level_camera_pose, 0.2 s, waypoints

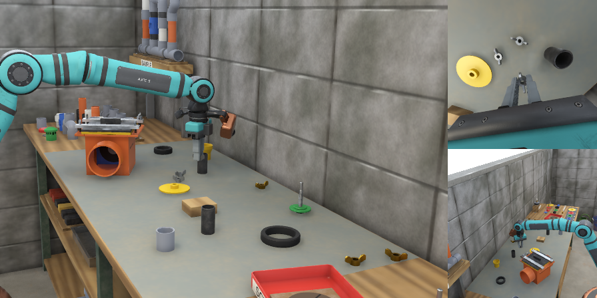R -75 464 1782, 0 100 0, 38 0 92, 17. Camera 547, 1 24 97, 100 -2 0
R481616695500600500538500592017

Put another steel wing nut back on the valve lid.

R475596698500600500542500591000
